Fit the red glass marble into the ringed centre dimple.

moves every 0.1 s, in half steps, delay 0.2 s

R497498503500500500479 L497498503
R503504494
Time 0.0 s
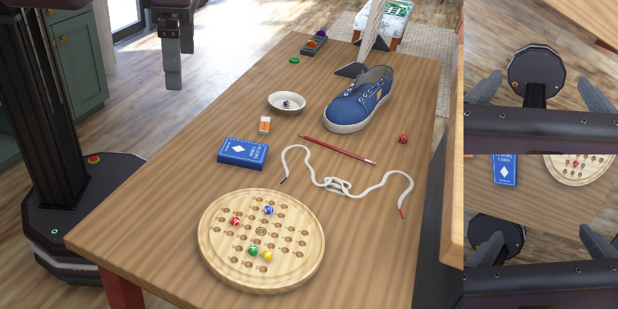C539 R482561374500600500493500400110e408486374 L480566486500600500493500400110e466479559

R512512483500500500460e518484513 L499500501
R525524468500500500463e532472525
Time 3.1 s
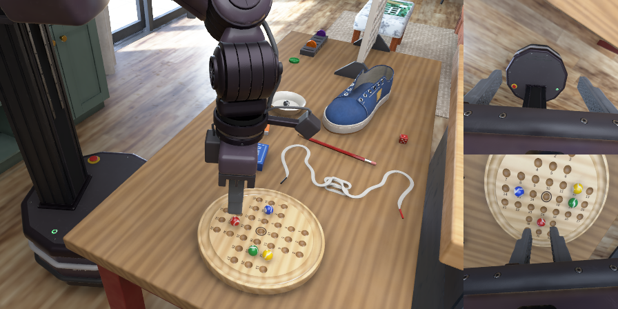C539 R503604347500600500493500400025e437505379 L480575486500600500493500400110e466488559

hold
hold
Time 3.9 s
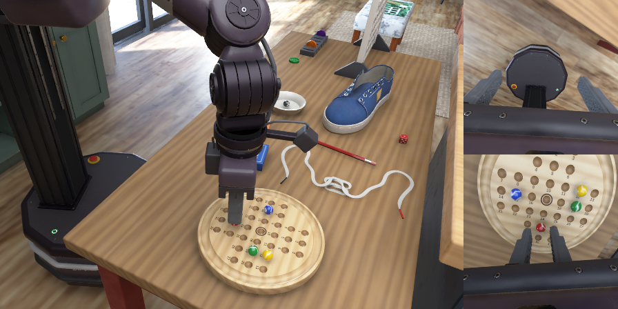C539 R503608347500600500493500400025e438508379 L480576486500600500493500400110e466489559

R497506503
hold
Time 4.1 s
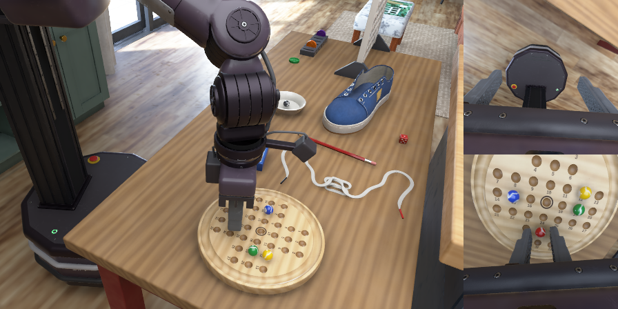C539 R503613347500600500493500400025e439510379 L480576486500600500493500400110e466489559

hold
R499496501500500500474
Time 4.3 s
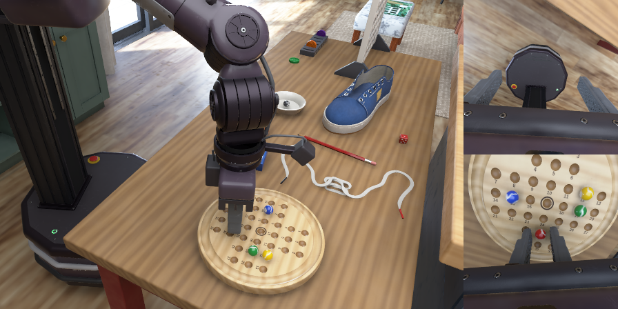C539 R503614347500600500493500400025e439510378 L480576486500600500493500400110e466489559

hold
R497498503
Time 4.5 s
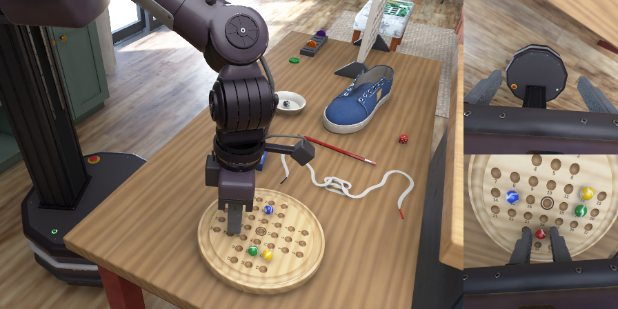C539 R503614347500600500493500400025e439510378 L480576486500600500493500400110e466489559

hold
hold
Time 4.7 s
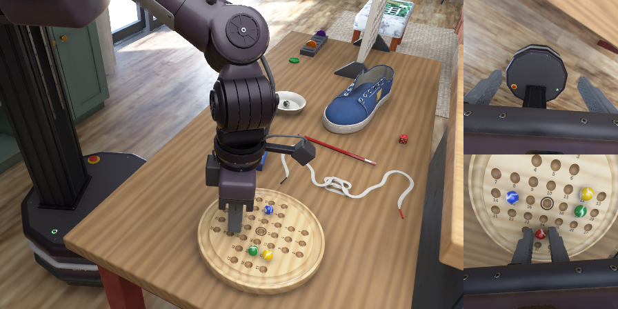C539 R503614347500600500493500400016e439510378 L480576486500600500493500400110e466489559

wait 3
R497490503
R499480501
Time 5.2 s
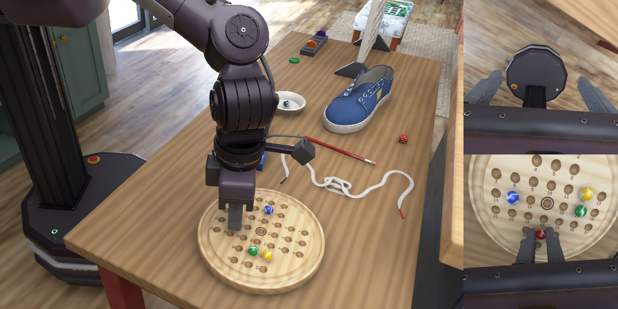C539 R503614347500600500493500400014e439510378 L480576486500600500493500400110e466489559

R503466500
R511462498
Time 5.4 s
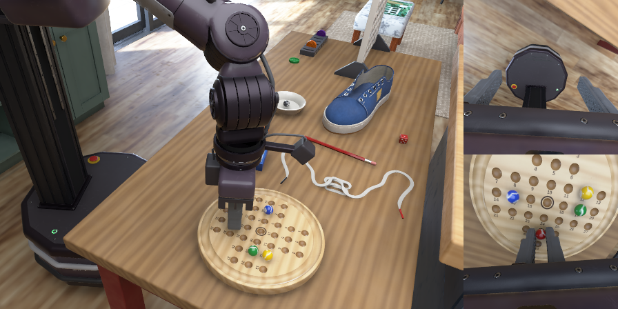C539 R503613347500600500493500400014e439510378 L480576486500600500493500400110e466489559

R527474491
R542492486
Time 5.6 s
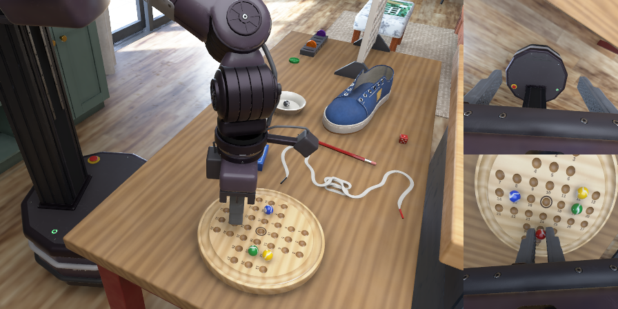C539 R504609347500600500493500400014e438509379 L480576486500600500493500400110e466489559

R541500489
R531502493
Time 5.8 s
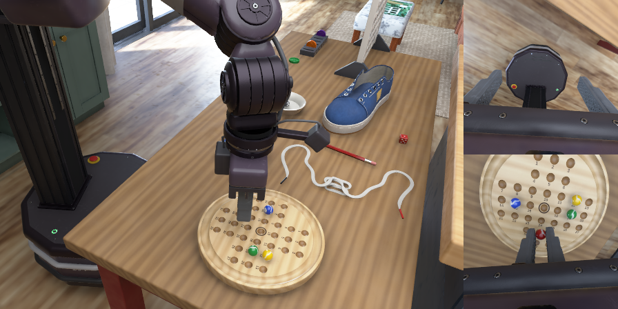C539 R507607345500600500493500400014e441509381 L480575486500600500493500400110e466489559

R514498495
hold
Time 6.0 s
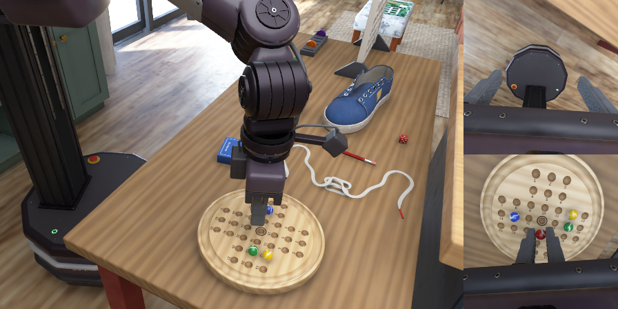C539 R511607344500600500493500400014e447512384 L480576486500600500493500400110e466489559

R497496503
hold
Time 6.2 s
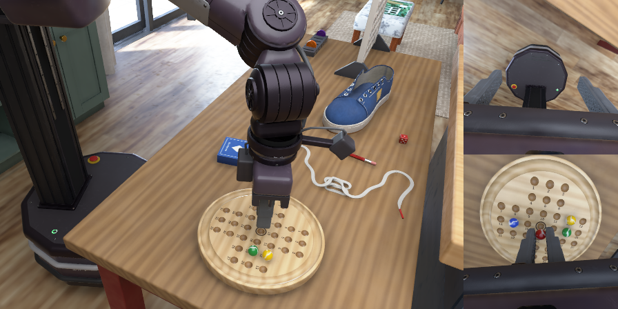C539 R513608343500600500493500400014e449513385 L480576486500600500493500400110e466489559

R497500503
R497508503
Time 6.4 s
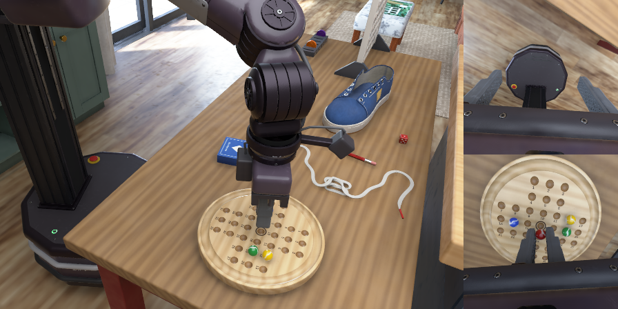C539 R513608343500600500493500400014e449513385 L480575486500600500493500400110e466489559

R496516501
R497520500
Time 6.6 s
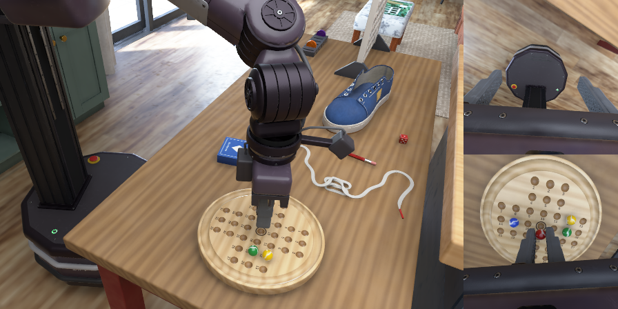C539 R513608343500600500493500400014e449513385 L480576486500600500493500400110e466489559

R496520501
R497514503
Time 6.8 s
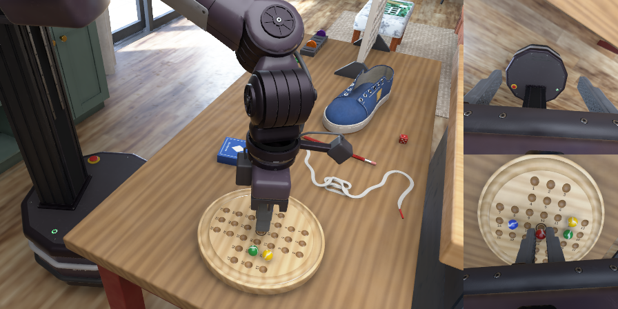C539 R513610343500600500493500400014e449514384 L480576486500600500493500400110e466489559

R498508504
R498504504
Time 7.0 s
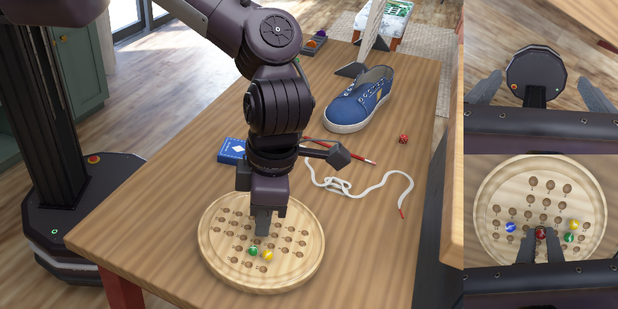C539 R513613343500600500493500400014e449516384 L480576486500600500493500400110e466489559

R497500503
hold
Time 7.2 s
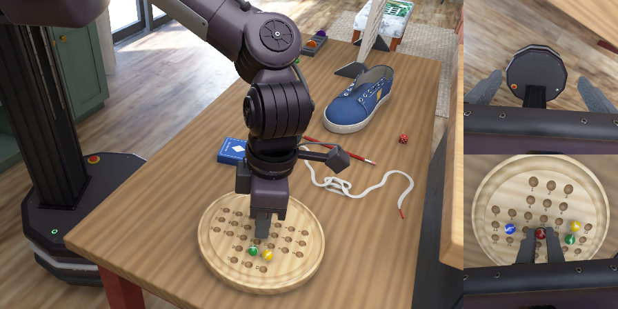C539 R513614343500600500493500400014e449517384 L480576486500600500493500400110e466489559

hold
R497498503500500500514
R497498503500500500512
hold
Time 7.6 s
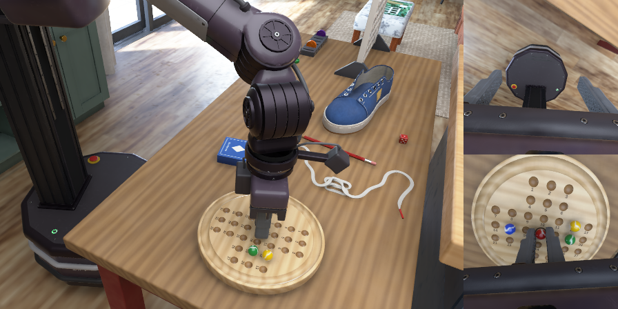C539 R513614343500600500493500400014e449517384 L480576486500600500493500400110e466489559

hold
hold
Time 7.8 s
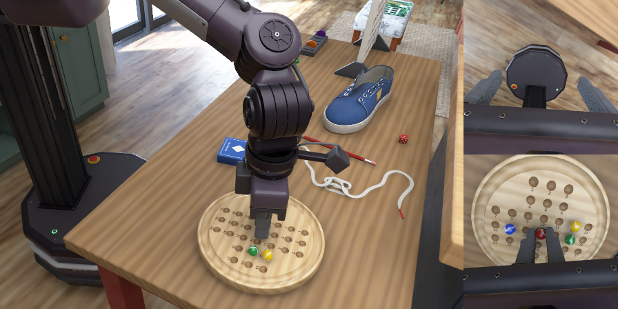C539 R513614343500600500493500400021e449517384 L480576486500600500493500400110e466489559

hold
R499490501
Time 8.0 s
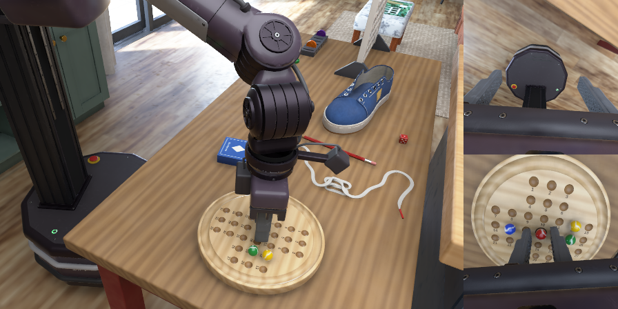C539 R513614343500600500493500400026e449517384 L480576486500600500493500400110e466489559

R499478501
R497458503500500500540
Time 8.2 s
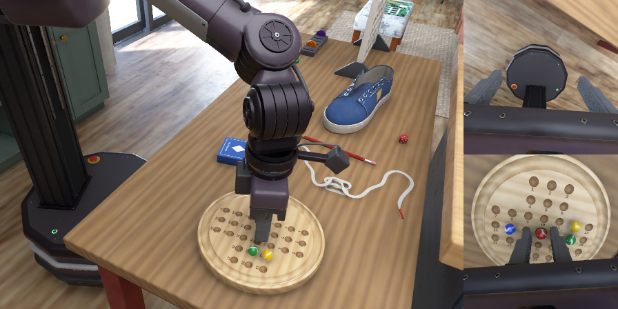C539 R513614343500600500493500400026e449517384 L480576486500600500493500400110e466489559

R494438505500500500540
R491426508500500500540
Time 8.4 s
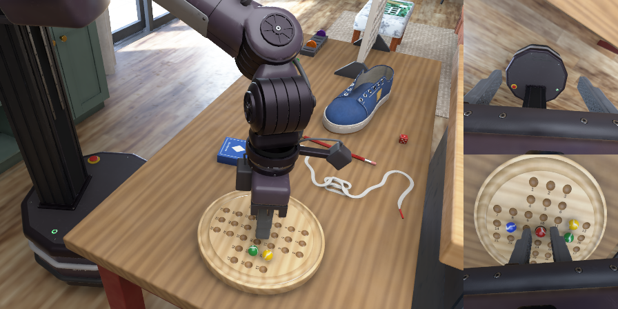C539 R513611343500600500493500400026e449516384 L480576486500600500493500400110e466489559

R485424516500500500540
R482438519500500500527
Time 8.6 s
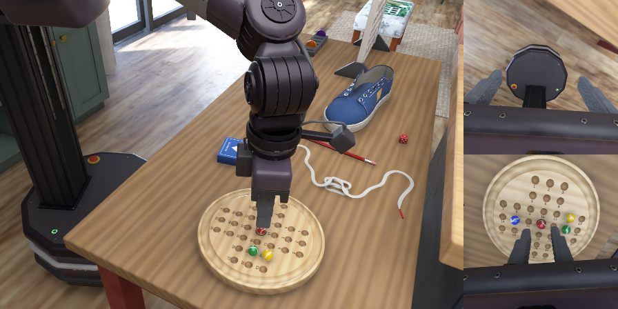C539 R513604343500600500493500400036e448512385 L480576486500600500493500400110e466489559

R485456516
R488476511
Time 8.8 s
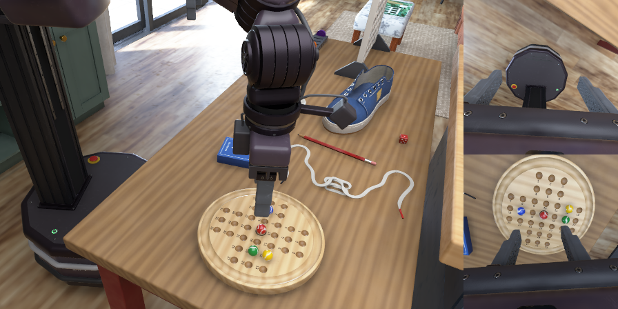C539 R512596345501600500493500400064e445507385 L480576486500600500493500400110e465489559

R494490505
R497496503
